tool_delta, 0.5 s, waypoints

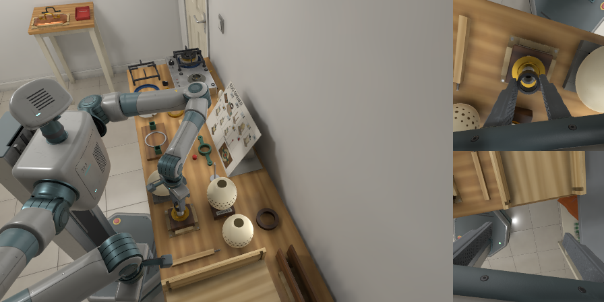R -206 842 216, 0 100 0, -2 0 -100, 128. L -176 1028 587, 0 100 0, -67 0 75, 40. Base. Camera 1166, 2 76 65, 100 -2 0

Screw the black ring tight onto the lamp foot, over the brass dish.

R500500500500500500500 L500500514500500500493 B500500500
